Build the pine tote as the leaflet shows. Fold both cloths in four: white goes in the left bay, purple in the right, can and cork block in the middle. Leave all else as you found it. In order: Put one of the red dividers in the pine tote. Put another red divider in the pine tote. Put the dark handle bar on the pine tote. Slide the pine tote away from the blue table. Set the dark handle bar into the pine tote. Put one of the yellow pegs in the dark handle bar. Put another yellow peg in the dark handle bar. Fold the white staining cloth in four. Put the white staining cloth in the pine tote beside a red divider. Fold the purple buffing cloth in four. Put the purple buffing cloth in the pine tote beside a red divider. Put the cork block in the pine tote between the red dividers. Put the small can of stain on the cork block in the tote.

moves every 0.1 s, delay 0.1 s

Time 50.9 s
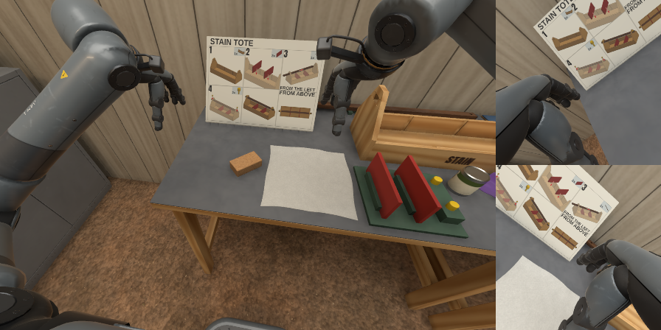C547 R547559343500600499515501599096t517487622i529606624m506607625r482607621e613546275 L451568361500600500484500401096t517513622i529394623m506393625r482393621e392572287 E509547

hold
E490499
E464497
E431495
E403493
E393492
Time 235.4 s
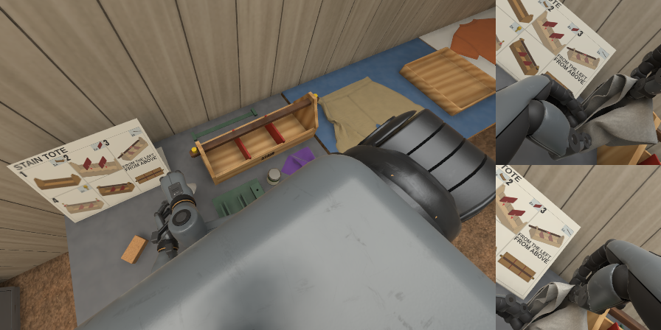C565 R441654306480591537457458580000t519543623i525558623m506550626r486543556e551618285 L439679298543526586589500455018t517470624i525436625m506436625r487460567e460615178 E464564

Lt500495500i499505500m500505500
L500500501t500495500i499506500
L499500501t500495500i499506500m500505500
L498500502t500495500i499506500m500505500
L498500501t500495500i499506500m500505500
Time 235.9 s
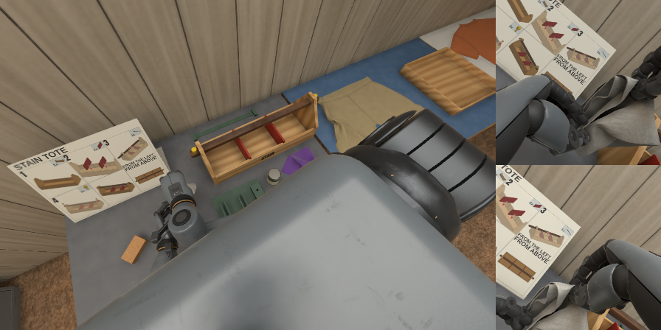C565 R441653306480591537457458580000t519543623i525558623m506550626r486543556e550618285 L438679299543526586589500455004t517464624i524444625m506443625r487460567e459615179 E464564

L498500501t500495500i499507500m500505500
L499500501t500495500i499507499m500505500
Lt500494499m500506499
Lt501497499m500506499
Lt502482494i499511496m500508496r500500499
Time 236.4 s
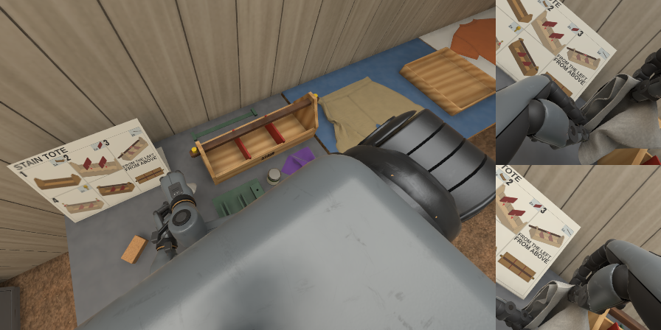C565 R441653306480591537457458580000t519543623i525558623m506550626r486543556e550618285 L438679299543526586589500455000t516462625i524448626m506448626r487460567e458615179 E464564

Lt504468486i499518493m500513492r500500497
Lt507459478i498523489m500518488
L498499499499501501500m500517488r500500497
L495495495498503502500t507461478r500500497
L492492491497504502500r500500497
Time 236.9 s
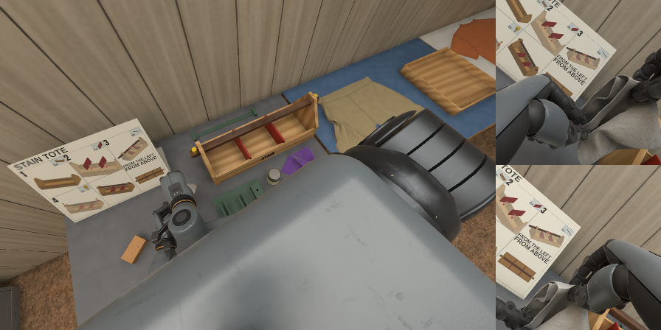C565 R441654306480591537457458580000t519543623i525558623m506550626r486543556e550618285 L437678298545527585589500453000t515459624i524449625m506450624r487460562e457615178 E464564

L490492489496504502500r500500497
L489492489497504502500r500500497
L490492490497505502500
L493493492497504502500r500499498
L496496496
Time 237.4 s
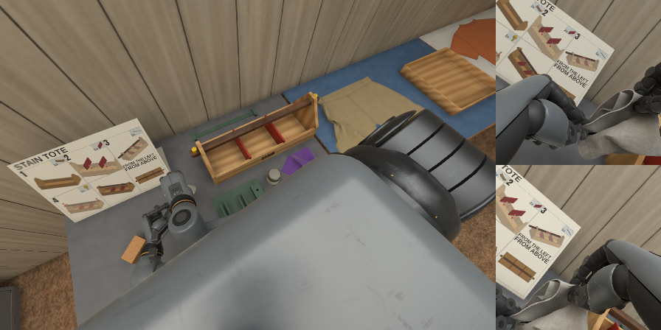C565 R441654306480591537457458580000t519543623i525558623m506550626r486543556e550618285 L432674293550534579585500447000t515459624i524449625m506450624r487459558e450611170 E464564

Lr500499499
Lr500499499
Lr500499499
Lr500499499
hold
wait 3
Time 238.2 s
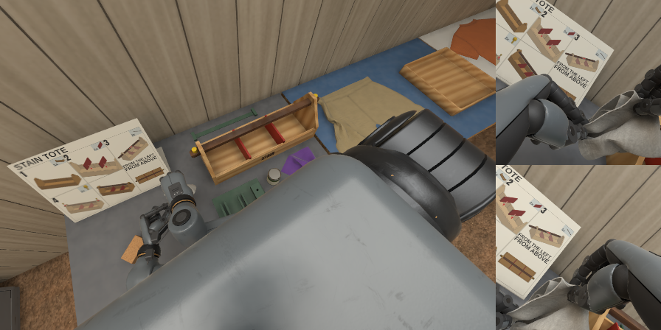C565 R441654306480591537457458580000t519543623i525558623m506550626r486543556e550618285 L432674292550535579585501447000t515459624i524449625m506450624r486457556e449611170 E464564

hold
hold
Rt504535480
R501499501t502523488i499492497m500489492r500499502
Rt499500497i500504500m500507497r500499505
R501499501t498482500i501511501m500519499r500497507
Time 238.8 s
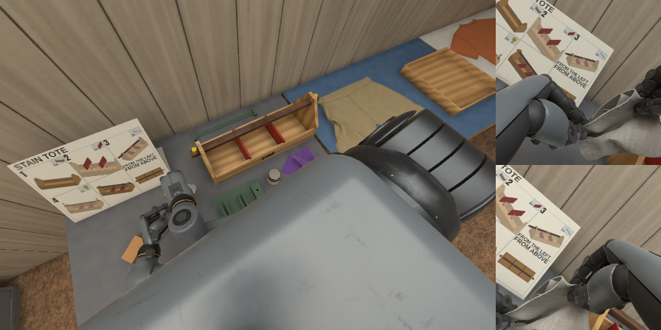C565 R441653306480591537457458580000t520543622i525560624m506552625r487542559e550618285 L432674292550535579585501447000t515459624i524449625m506450624r486457556e449611170 E464564

R501499501t497478501i501511501m500519499r500498507
R503498501499500501500t498479502i501509501m500515501r500499505
R512496504494500503500t499492500i500503500m500506500r500500503
R521493507488499505500t500499500m500501500e529494506 L499497500499501501500
R526493508484499506500e537491508 L493488499494504504500
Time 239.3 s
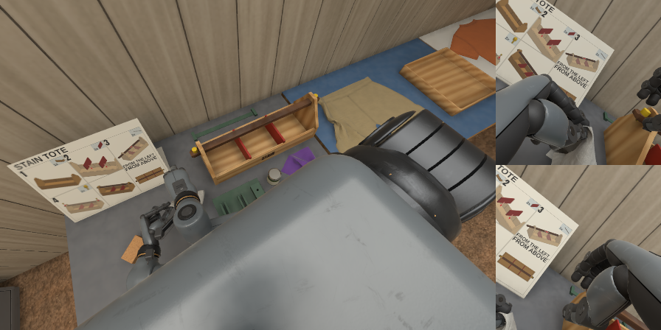C565 R446651308476593529458463583033t517522623i526571624m506572624r487540566e558617287 L432673293550535579584501446000t515459624i524449625m506450624r486457556e449611170 E464564

R527496508483498507500 L486478498489507508500
R525500506484497508500 L482473497487509509500
R522505504485497509500 L482472497487510509500
R520509502485497510500 L484472499488510509500
R519512501485497510500 L487472502488510509500m500517490
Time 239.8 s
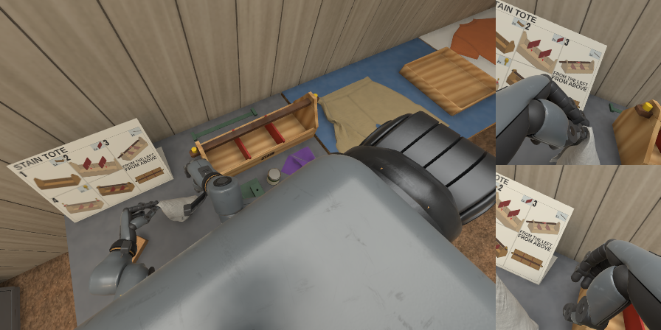C565 R458652309461592499457483589032t517522623i526571624m506571624r487540566e578608289 L423661291554559560575500433000t515458623i524449625m506450624r486457556e432603163 E464564

R519514501485497511500 L491471505487510509500
R519515502485497511500 L495470506487510509500
R520515501485496510500 L497469507487509509500e453475513
R518514501486496510500 L497469509487509509500e455475519
R511509500492498506500 L497469509487510509500e458475524
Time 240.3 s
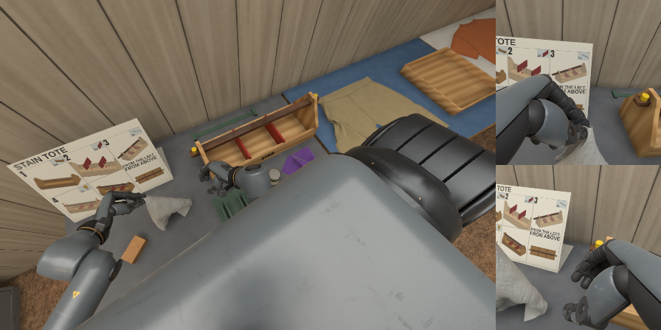C565 R468659309445578472453499588032t517522623i526571624m506571624r487540566e591599288 L419645294550579534562494422000t515458623i524449625m506450624r486457556e408591168 E464564

R504503500497499502500 L498470509487510509500e462476527
L498470509487510509500
L497470509487510510500
L498470509487509510500
L499470509487509509500
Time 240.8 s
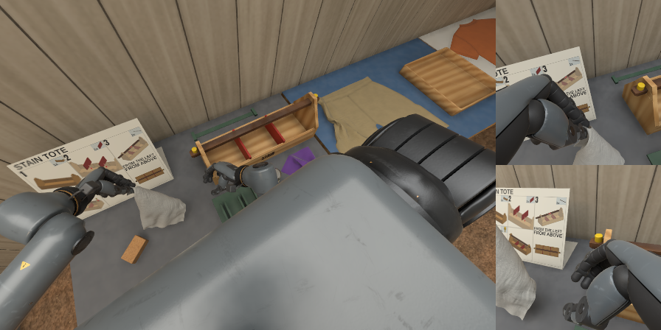C565 R469660308444577469452500588032t517522623i526571624m506571624r487540566e593598288 L418629298538592505550484415000t515458623i524449625m506450624r486457556e391580184 E464564

L499469509486510509500
L498471509487509509500
L499482506492505505500
L499494502497502502500
hold
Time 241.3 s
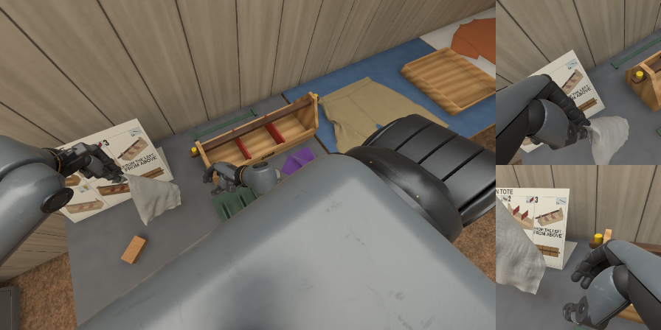C565 R469660308444577469452500588032t517522623i526571624m506571624r487540566e592598288 L417617300527595485542474413000t515458623i524449625m506450624r486457556e385574198 E464564

hold
hold
hold
R499501501
L501500501
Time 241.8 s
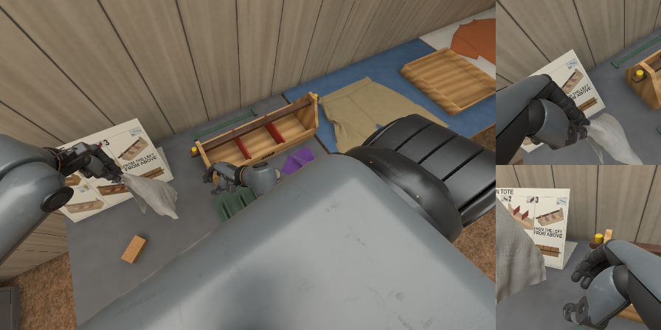C565 R468660308444577469452500588032t517522623i526571624m506571624r487540566e592598288 L417617300527595485542474413000t515458623i524449625m506450624r486457556e385574199 E464564

hold
R500500500 L500500500
hold
hold
hold
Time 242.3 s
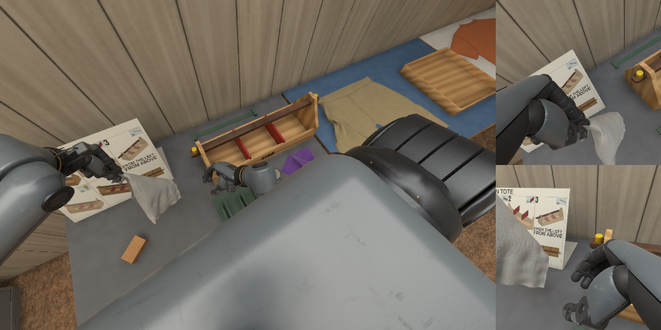C565 R468660309444577469452500588032t517522623i526571624m506571624r487540566e592598288 L417618301527595485542474413000t515458623i524449625m506450624r486457556e385575199 E464564

hold
hold
hold
hold
hold
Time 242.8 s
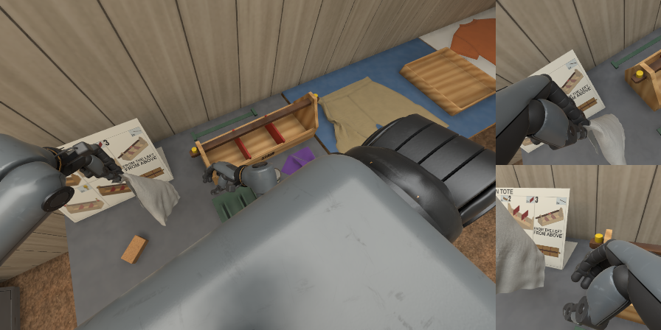C565 R468660309444577469452500588032t517522623i526571624m506571624r487540566e592598288 L417618301527595485542474413000t515458623i524449625m506450624r486457556e385575199 E464564

hold
hold
hold
hold
hold
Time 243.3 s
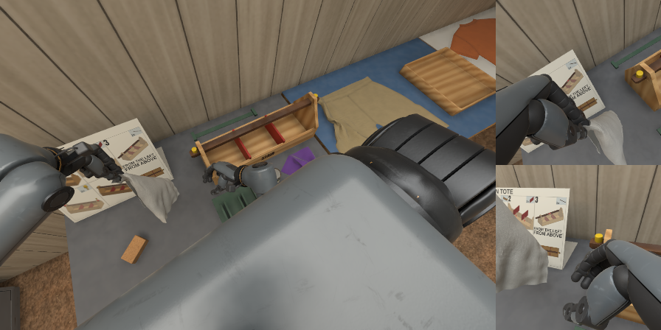C565 R468660309444577469452500588032t517522623i526571624m506571624r487540566e592598288 L417618301527595485542474413000t515458623i524449625m506450624r486457556e385575199 E464564

hold
hold
hold
hold
hold
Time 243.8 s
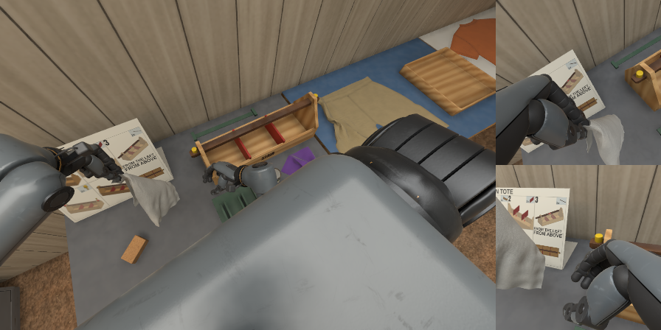C565 R468660309444577469452500588032t517522623i526571624m506571624r487540566e592598288 L417618301527595485542474413000t515458623i524449625m506450624r486457556e385575199 E464564

hold
hold
hold
hold
hold
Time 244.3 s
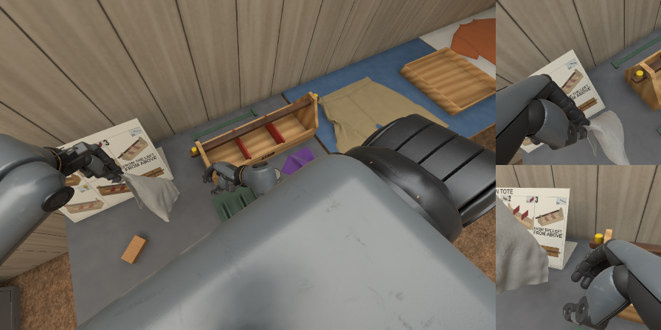C565 R468660309444577469452500588032t517522623i526571624m506571624r487540566e592598288 L417618301527595485542474413000t515458623i524449625m506450624r486457556e385575199 E464564

hold
hold
hold
hold
hold
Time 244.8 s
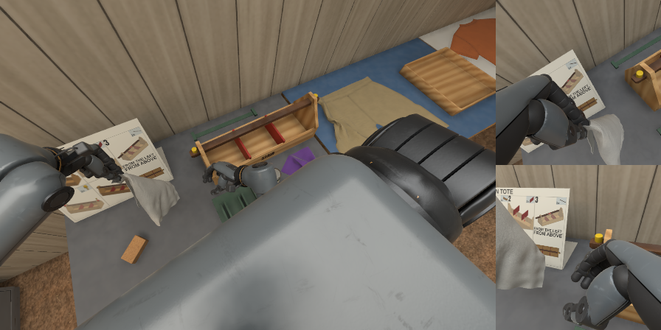C565 R468660309444577469452500588032t517522623i526571624m506571624r487540566e592598288 L417618301527595485542474413000t515458623i524449625m506450624r486457556e385575199 E464564

hold
hold
hold
hold
hold
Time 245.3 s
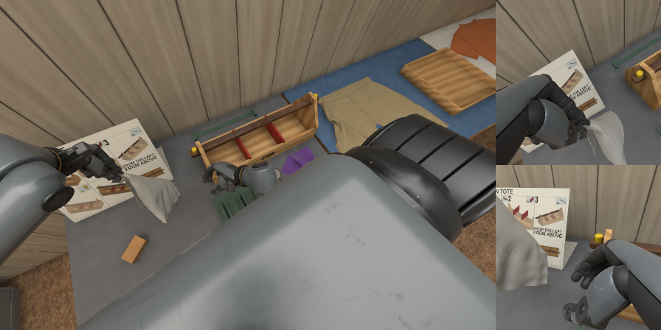C565 R468660309444577469452500588032t517522623i526571624m506571624r487540566e592598288 L417618301527595485542474413000t515458623i524449625m506450624r486457556e385575199 E464564

hold
hold
hold
hold
hold
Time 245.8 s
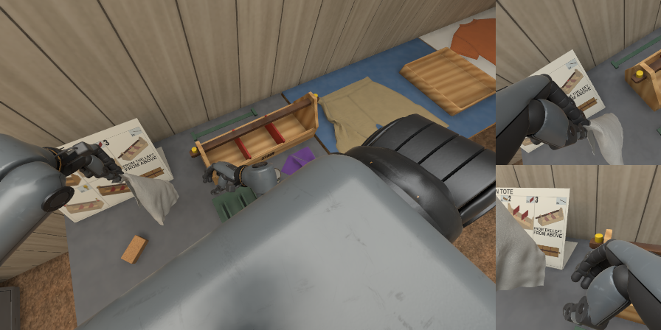C565 R468660309444577469452500588032t517522623i526571624m506571624r487540566e592598288 L417618301527595485542474413000t515458623i524449625m506450624r486457556e385575199 E464564

hold
hold
hold
hold
hold
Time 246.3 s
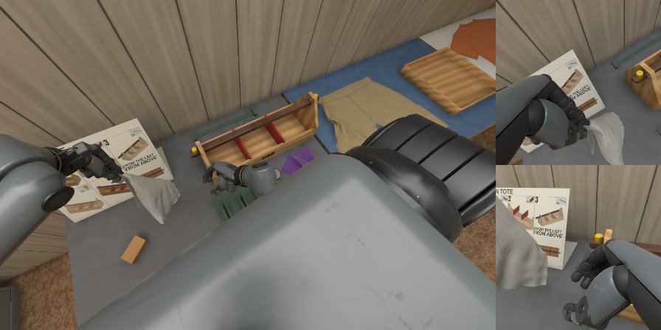C565 R468660309444577469452500588032t517522623i526571624m506571624r487540566e592598288 L417618301527595485542474413000t515458623i524449625m506450624r486457556e385575199 E464564

hold
hold
hold
hold
hold
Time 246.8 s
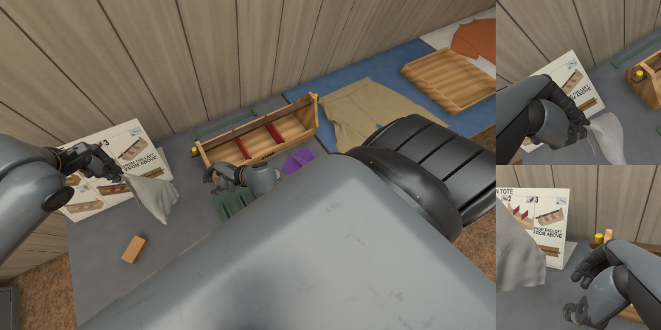C565 R468660309444577469452500588032t517522623i526571624m506571624r487540566e592598288 L417618301527595485542474413000t515458623i524449625m506450624r486457556e385575199 E464564

hold
hold
hold
hold
hold
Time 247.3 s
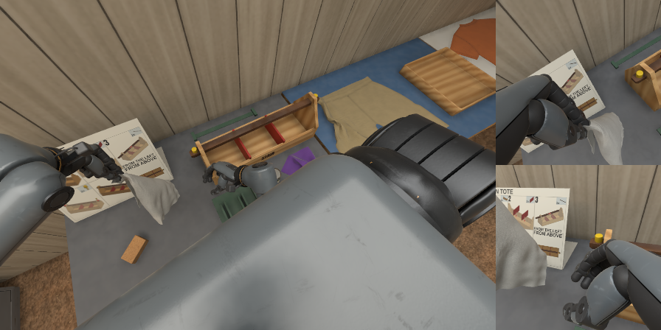C565 R468660309444577469452500588032t517522623i526571624m506571624r487540566e592598288 L417618301527595485542474413000t515458623i524449625m506450624r486457556e385575199 E464564

hold
R510498505504500497500 L505501500500508500500
R520497511508499493500 L510502500500516500500
R525496513509498492500e513480513 L512502500500519500500
R525497513508498492500 L512502500500519500500
R525497513508498492500 L512503500500518500500
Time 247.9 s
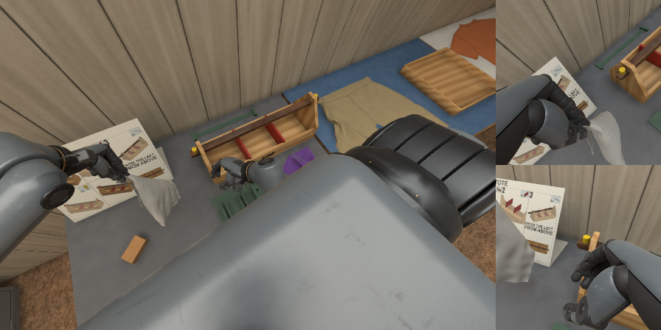C565 R478659314453585478450495587032t517522623i526571624m506571624r487540566e597591292 L421619300522595479518474405000t515458623i524449625m506449624r486457556e384574201 E464564

R522497512508498492500 L512503500500518499500
R513498507505499495500 L511502499500519499500
R504499503502500498500 L511502499500519500500t508463479
L511503500500519500500
R500500500 L512503500500518500500
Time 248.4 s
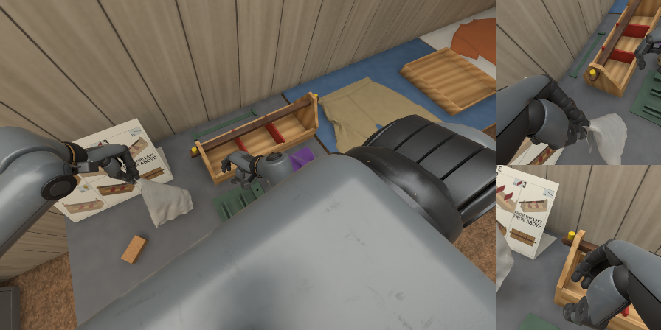C565 R485658318460590484448492585032t517522623i526571624m506571624r487540566e600586294 L427620300514595472484474405000t514458623i524449625m506449624r486457556e384574205 E464564

L512503500500518500500
L512503500500519500500
L512503500500519499500
L511503501500518500500
L511505501500518500500
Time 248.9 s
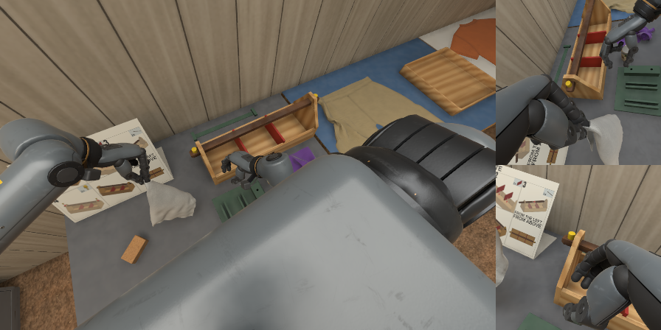C565 R485658318460590484448492585032t517522623i526571624m506571624r487540566e600586294 L433622300503595469453475416000t514458623i524450625m506449624r486457556e384575212 E464564

L512505501500519500500
L512505501500519500500
L512504502500518500500
L512505502500518500500
L512506502500519500500
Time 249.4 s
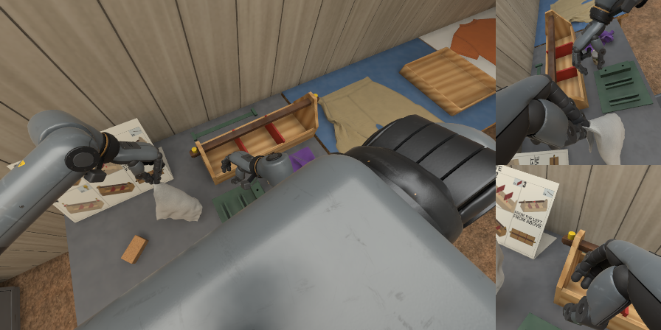C565 R485659317460590484448492585032t517522623i526571624m506571624r487540566e600586294 L440625301493595470426475437000t514458623i524450625m506449624r486457556e386576221 E464564

L511507502500519500500
L511508502500519500500
L509511502500518500500
L506514501500517500500
L499522499500514499500
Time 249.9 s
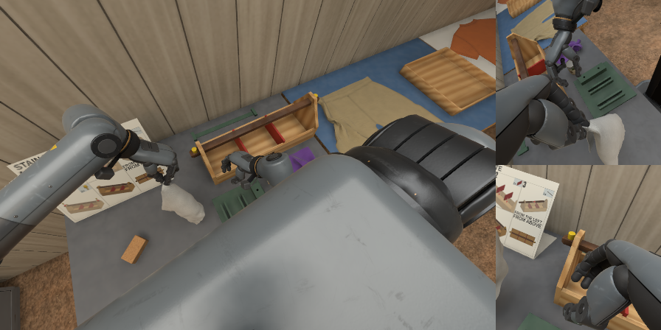C565 R485659317460590484448492585032t517522623i526571624m506571624r487540566e600586294 L444630302483595474410474466000t514458623i524451625m506449624r486457556e389578229 E464564

L490530497500510500500
L484534496
L481534495m500518489
L478532495501499500500
L477531495501498500500
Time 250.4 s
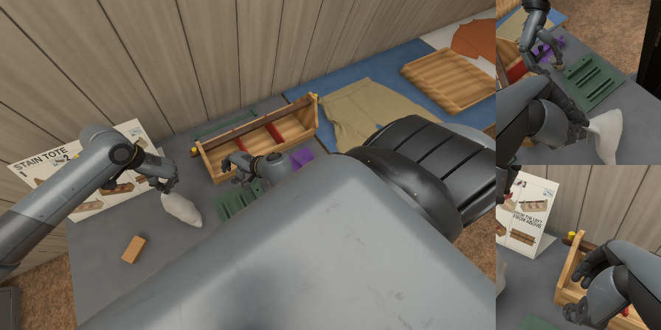C565 R485658317460590484448492585032t517522623i526571624m506571624r487540566e600586294 L436648300481595476407474473000t514458623i524451625m506449624r486457556e391582226 E464564

L476530495501497500500
L475530495501497500500
L474529495501497500500
L474529495501497500500
L474529495502497500500
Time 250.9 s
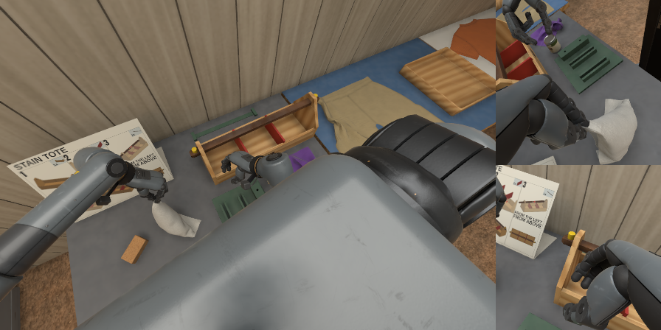C565 R485658317460590484448492585032t517522623i526571624m506571624r487540566e600586294 L422664298482596476409475468000t514458623i524451625m506449624r486457556e391585221 E464564

L474528495502496501500
L473527494502495501500e501503495
L473527494502494500500e501503495
L472525494503492500500
L473523495503491501500
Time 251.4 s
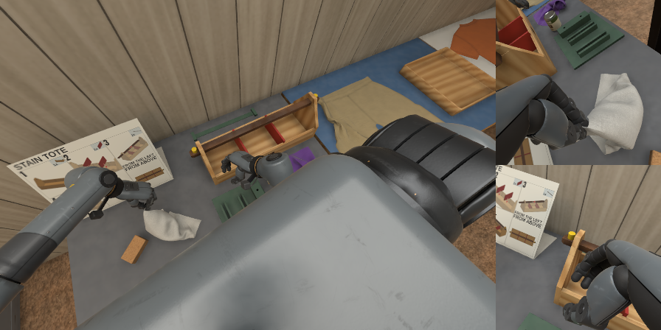C565 R485658317460590484448492585032t517522623i526571624m506571624r487540566e600586294 L407679295484596478413476457000t514458623i524451625m506449624r486457556e392588218 E464564

L472521494504489501500
L472520494504488501500
L471520493504487501500
L472519494505487501500
L471519494505487501500
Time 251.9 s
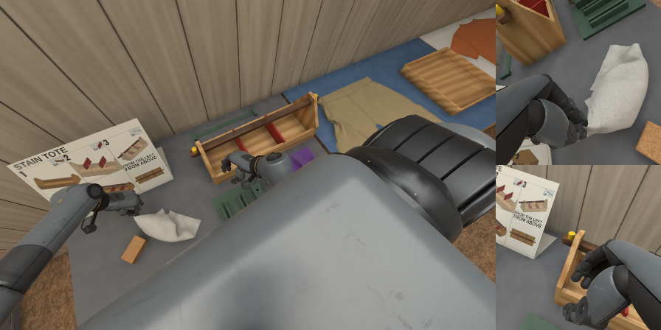C565 R485658317460590484448492585032t517522623i526571624m506571624r487540566e600586294 L392690291488598482425479437000t515458623i524450625m506450624r486457556e394591214 E464564

L471519494505487501500
L471519493504487501500
L473517494504487501500
L484511497
L494504499501497501500
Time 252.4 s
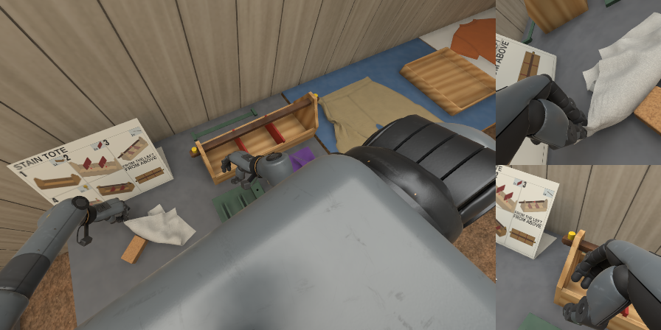C565 R485658318460590484448492585032t517522623i526571624m506571624r487540566e600586294 L379700288490599486440483422000t515458623i524450625m506451624r486457556e397594214 E464564

hold
hold
hold
hold
L500500499
hold
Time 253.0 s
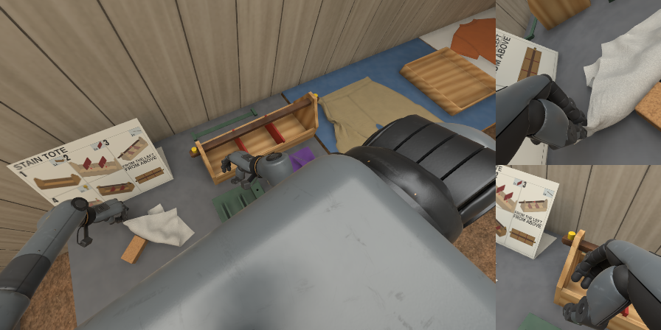C565 R485658317460590484448492585032t517522623i526571624m506571624r487540566e600586294 L378699289490599486441483421000t515458623i524450625m506451624r486457556e397594214 E464564

hold
hold
R482508493499501496500
R464517486498501491500
R456519483498501488500e454537516
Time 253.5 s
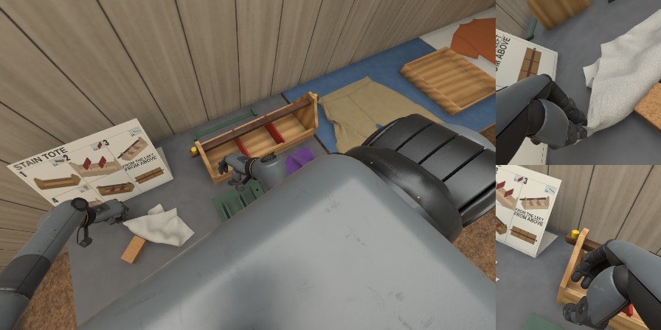C565 R477662315465592483449497586032t517522623i526571624m506571624r487540566e592593297 L378699288489598486441483421000t515458623i524450625m506451624r486457556e396594214 E464564

R457519483498501488500e450535513
R457519483498501488500e447533507
R458518482497501488500e444530502
R459517482498501489500e443524499
R459519483498501489500e441520496
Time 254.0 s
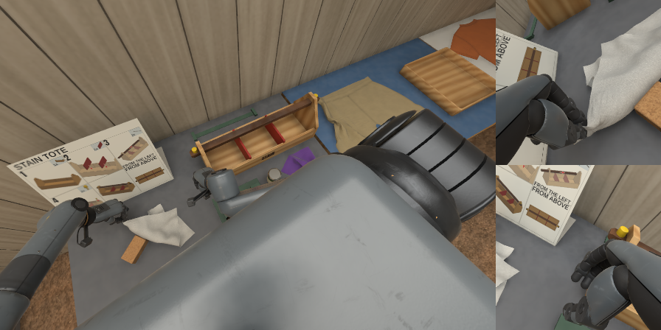C565 R455673305486597479451512587032t517522623i526571624m506571624r487540566e564610300 L378700288489598486441483421000t515458623i524450625m506451624r486457556e397595214 E464564

R457519484498502489500e440515494
R457519484498502489500e438510492
R457519484498501489500e438504489
R458519484497501489500e437498486
R460520484498501490500e437493483
